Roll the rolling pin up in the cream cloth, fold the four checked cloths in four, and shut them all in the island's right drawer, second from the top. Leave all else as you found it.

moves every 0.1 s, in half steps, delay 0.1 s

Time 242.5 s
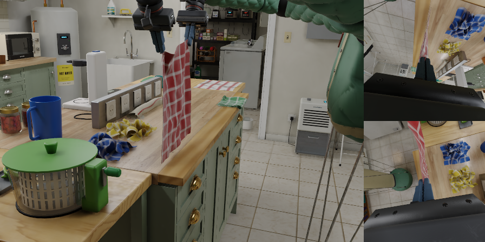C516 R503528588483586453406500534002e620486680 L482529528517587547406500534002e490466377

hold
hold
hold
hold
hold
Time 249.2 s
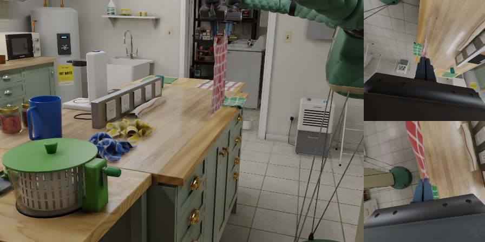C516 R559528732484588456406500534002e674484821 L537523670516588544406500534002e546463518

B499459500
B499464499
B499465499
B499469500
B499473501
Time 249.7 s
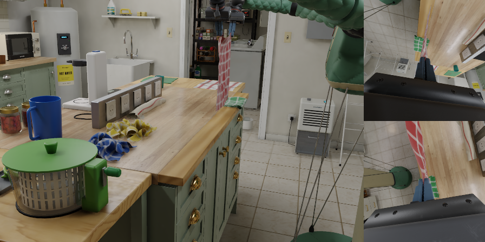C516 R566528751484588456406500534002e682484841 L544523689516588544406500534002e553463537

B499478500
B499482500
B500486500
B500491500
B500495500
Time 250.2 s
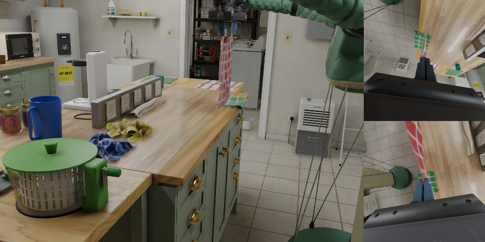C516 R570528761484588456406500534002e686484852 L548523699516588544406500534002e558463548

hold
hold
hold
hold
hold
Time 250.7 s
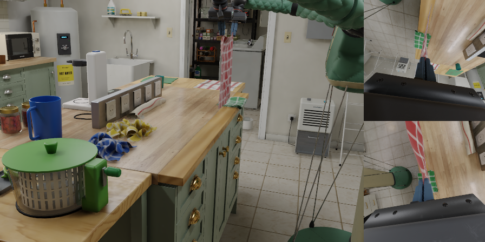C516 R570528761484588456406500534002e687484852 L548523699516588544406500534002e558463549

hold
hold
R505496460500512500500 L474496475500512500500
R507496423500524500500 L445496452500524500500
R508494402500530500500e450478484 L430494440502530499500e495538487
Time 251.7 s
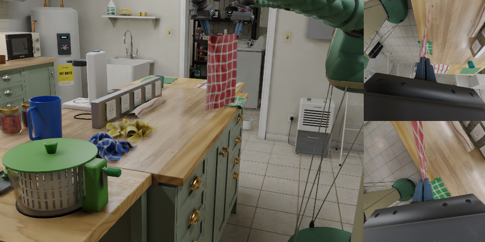C516 R572527733470589464423500564002e674476848 L527522683530588537423500563002e558471544

R501496425498530501500 L451496469500530500500
R498496424498530501500 L454498472501530502500
R497496425500532500500 L458496477501530502500
R494498428500532500500e417466447 L462498484498530501500
R491498433500530500500e419472444 L465496491498530501500
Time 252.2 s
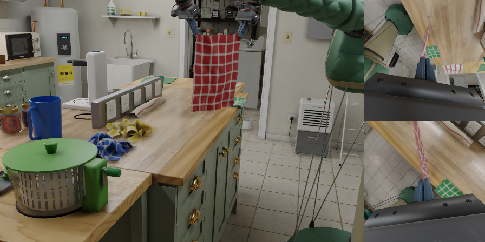C516 R570527711461588475446500584002e652465835 L513522675540588526445500584002e554475550

R487496434500530500500e417476440 L468496499501532502500
R485496435500530500500e418476438 L472496506501530502500
R483496434500532500500 L474498509499530503500
R482498430499532498500 L475498513499530503500e474502569
R480500431499530498500 L475500513499530503500e477500568
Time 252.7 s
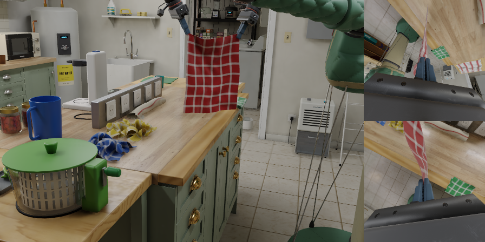C516 R566527695456589486468500595002e635458821 L505522676544588515468500595002e550476559

R478500427499530498500 L474498516499532504500
R478500427500530500500 L474500516499532504500
R481500428500532500500e430486410 L476500515499530503500
R481502435499532498500e437490412 L478502516499530503500
R482502438499530498500e443496416 L483502517501530502500
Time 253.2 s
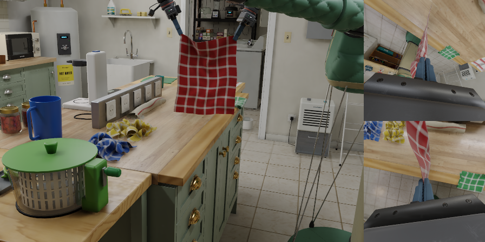C516 R559528676455590498496500600002e615452798 L497523679545589502496500600002e546475572

R485502446499530498500e450504426 L485502516501530502500
R490502453500530500500e458502430 L487502517499530503500
R491502463500530500500 L491504516499530504500
R496504476499530498500 L496504514499530504500
R500506487499528498500 L501504515499530503500
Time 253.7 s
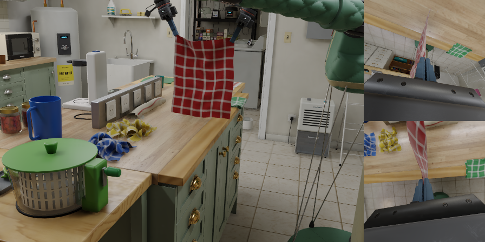C516 R554530662459590511526500596002e603448775 L492525683541590489526500597002e543476584

R505508502498518501500 L507508521499518503500e490506550
R510512516496506501500 L512514528497506503500
R516520533494502502500 L518520538495502504500
R521528548 L523528553494500502500
R523534560496500501500e519532559 L524532562496500501500e488524568
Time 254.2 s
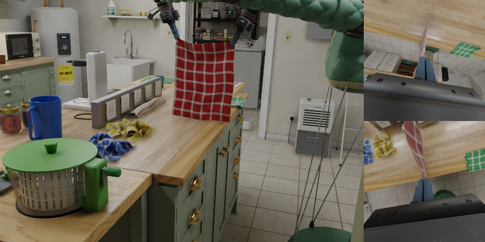C516 R557535668459590512534503594002e604452780 L495530691538591483534504594002e542477593

R525538565496500501500e523534566 L525536565496500501500e492524573
R528538566494500500500e527538571 L527540565496500501500e493526575
R529540568e531540574 L528542567496500501500e494530579
R527538565496500501500e533540569 L527540565495500504500e494530579
R527540563496500501500e534542566 L527538563e497532582
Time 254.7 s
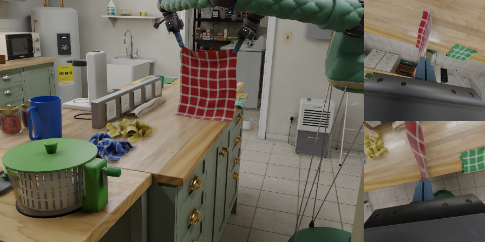C516 R563546685458591508534507594002e612459797 L501542709537590479534508594002e541481608

R525536557496502501500e533542563 L525536557496500501500e498530579
R524536555496502501500e534542560 L524536555496500501500e500532578
R521536554496500501500e535540558 L523536553496500501500e504532577
R523538551496500501500e539538556 L523538553496500501500e502534578
R523538551496500501500 L521540554497500503500e507534578
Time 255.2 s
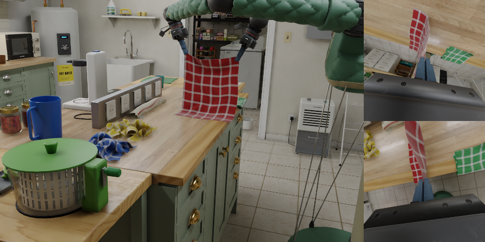C516 R568557700457590505534511593002e621467812 L506552724536590476534511594002e541485622

R523540551496500501500 L523542553497500503500
R521538552496500501500 L521536554496500501500
R522538550496500501500 L523538551496500501500
R519538548496500501500e546538547 L522538550496502501500e516536581
R519538548496500501500e548536545 L521538548497502503500e519534582
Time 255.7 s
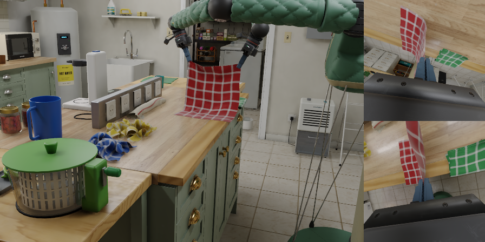C516 R573568714456590501533515593002e633476826 L512563738535590473534515593002e543492637

R521534546497502503500e550536544 L521536548497500503500e519536582
R520532544497502503500e548536540 L520534544e522538579
R519534542498500501500e547534536 L520532544498500501500e522540579
R517530543e549530538 L518530545498500501500e527540582
R517528543498500501500e550528533 L518532545e528540579
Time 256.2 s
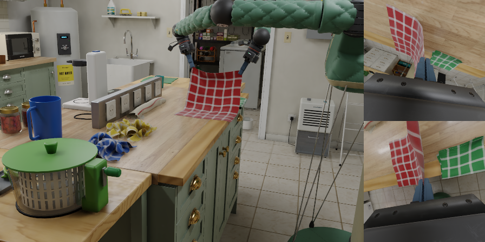C516 R577576726455589499533518593002e644482834 L516572750534589471533518593002e546497649

R519530542e549526531 L517532543499500503500
R519530540498500501500e549524529 L519528542
R518528538e545520526 L519528542498500501500
R516526539 L518528538
R516526539498500501500 L518528538
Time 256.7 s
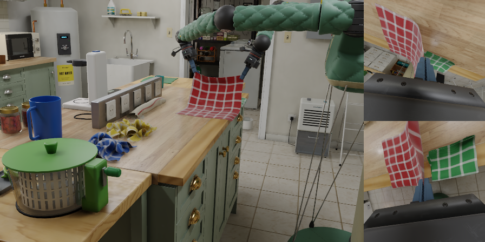C516 R582585739454589498533519592002e659489844 L521582764534589469533519592002e553504666

R515526537 L517526536499502503500
R517526536 L520526538
R515522537e542514517 L517524536
R516520533498502501500e539512514 L516522533498500501500
R509512520e524508508 L511514519
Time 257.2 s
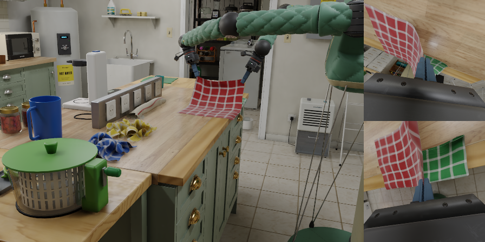C516 R586592749454589497533520592002e669493848 L524588774533589468534520592002e559510676

Re508502504
hold
L501496491
hold
hold
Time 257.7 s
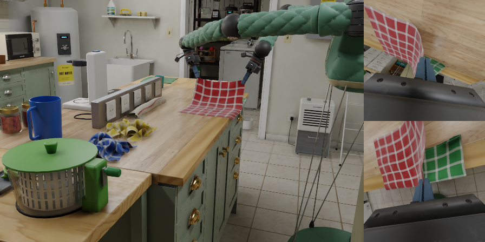C516 R586593750454589497534521592002e672494849 L525590775533589468534521592002e562512680

R504498499
hold
hold
hold
hold
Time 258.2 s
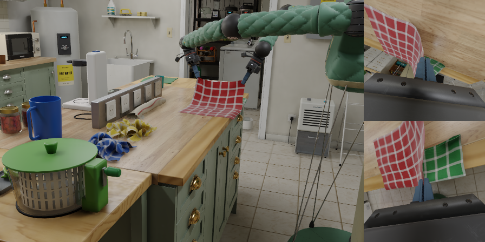C516 R586593750454589497534521592002e672494849 L525590776533589467534521592002e562512681

hold
R496490476506500498500 L494488472506500498500
R491482457511500496500 L487480452511500496500e474496458
R484482442513498495500 L477480436515498495500
R484486444513500495500e416484460 L480484437513500495500
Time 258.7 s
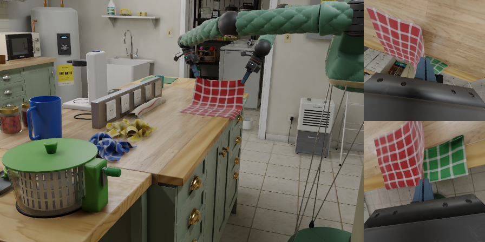C516 R585591745456590501534516593002e665492846 L523587770534590472534516593002e557509672

R488490449513500495500e419486457 L481488441513500495500
R489490451515500495500e415486452 L485488446513500495500
R489494451513500495500e419494450 L487490445513500493500
R488494449513500495500e416492443 L484492444513500495500
R488500447517500494500e411494436 L484500442517500494500
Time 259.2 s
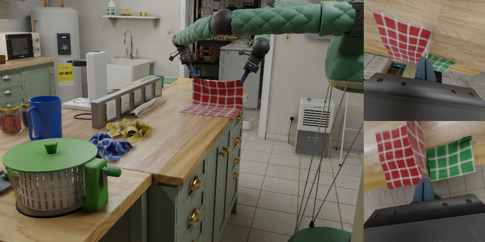C516 R581590732460591512534503594002e642488834 L518585755539591483534503594002e547507651

R485504446519500493500e407494425 L483504440519500493500
R484510444521500493500 L482512438520500491500
R484512444521500493500 L482516438521500493500
R486518448521500493500 L484522442521500493500e494538443
R487518452521500495500 L485520446521500493500e496534448
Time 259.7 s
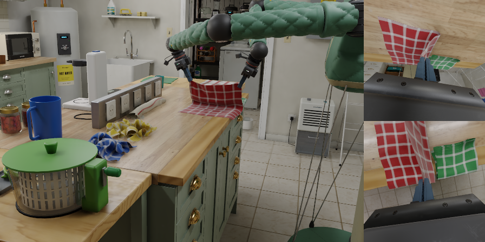C516 R576592718466590528533484593002e618487815 L512589739544590499534485593002e542512628

R488520455521500495500 L486522450521500493500
R489520457519500493500 L488522453521500493500
R491520463515500495500e452516432 L490522459519500493500
R492520467512500498500e460512442 L491524463518500496500
R491520469510500499500e467516450 L490522467516498497500
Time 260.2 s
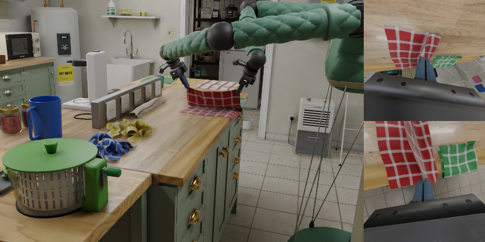C516 R572598707470585542532467589002e602490794 L508596727550585515532466588002e541520611

R492520471510498499500e471522455 L491526469516498497500
R493522473510498499500 L494530470516498497500
R493520475511498500500 L493526473516498497500
R496524476511500500500 L493528475516500497500
R495522479508500499500 L493528475516500497500
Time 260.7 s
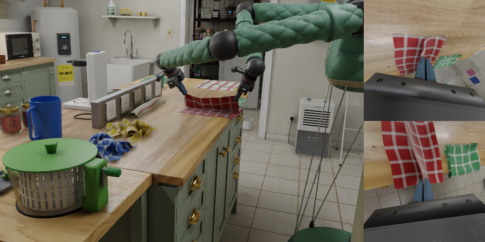C516 R570605699470581550531459586002e594494780 L506603719552581527530453583002e542527599

R495522480508498499500 L494524477516498497500
R496522482510498499500 L497524480516498497500
R497520480510498499500 L495522480516498498500
R496518482510500499500e485518457 L495522480515500499500e506534500
R496518482508500499500e486518460 L496520482512500498500e505530507
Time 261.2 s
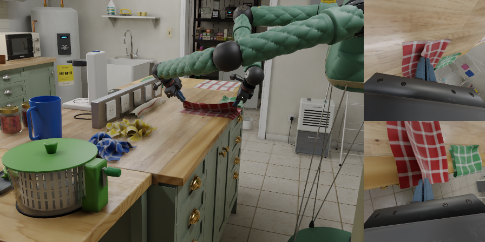C516 R568611694471577556529451582002e589499769 L503611713554575539527441576002e545536591

R497518484506500500500e489520468 L497518484509500497500e505526513
R497516486506500498500 L497516484509500497500e507528514
R499518485506500498500 L497516486508500497500
R499516485506500498500 L498516488508500497500
R498514488506500498500 L498514488508500497500
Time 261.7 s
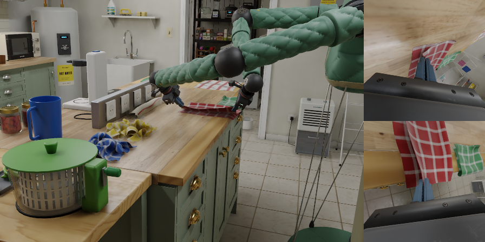C516 R566616689472574561529446579002e586503760 L502616708556570545526434570002e547541588

R499514490506500498500 L499514490508500497500
R499512492506500498500 L501512491508500497500
R501506496
L502498499
R503498501
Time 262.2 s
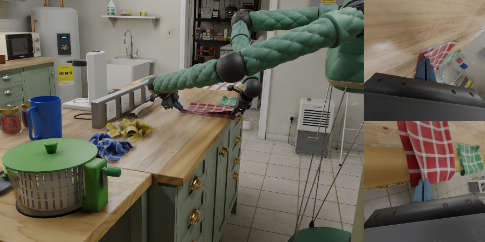C516 R565620687473572564528442577002e584507755 L501620706558566549524429566002e549546586

hold
hold
hold
R503498501 L503498501
R504498505 L502496506
hold
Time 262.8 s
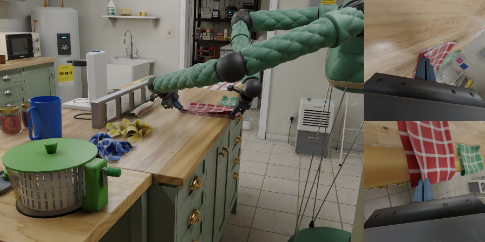C516 R565620687473572564528442577002e585507755 L501620706558566549524429567002e549546587

hold
hold
R503496501
R503498501 L504498501
R503502501 L504502499
R503506501 L501506497
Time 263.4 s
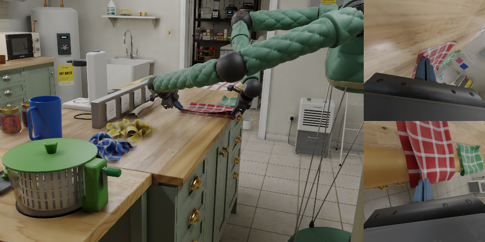C516 R565620688473572564528443577002e585507755 L501620707558566549524429567002e549546587

R503504501
hold
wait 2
R503496501500500500510 L504496501500500500510
R503496501500500500505 L503496501500500500506
R503496501500500500508 L503496501500500500508
